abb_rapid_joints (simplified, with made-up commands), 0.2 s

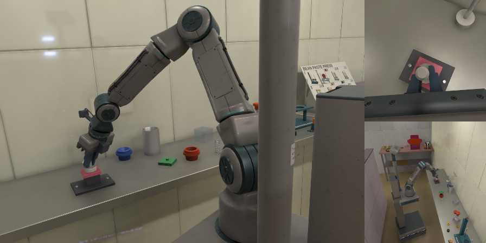R joints 27 29 51 116 -62 24 -127, 589 134 84, 49 13 -86, 25 -97 0, 13. Torso joints 527. Base. Camera -257 528 423, 69 -69 -24, -72 -70 -6
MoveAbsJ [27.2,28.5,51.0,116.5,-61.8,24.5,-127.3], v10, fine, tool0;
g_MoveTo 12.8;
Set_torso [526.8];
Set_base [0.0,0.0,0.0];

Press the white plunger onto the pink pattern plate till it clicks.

MoveAbsJ [26.9,28.6,50.7,116.5,-62.2,24.3,-126.9], v10, fine, tool0;
g_MoveTo 0.0;
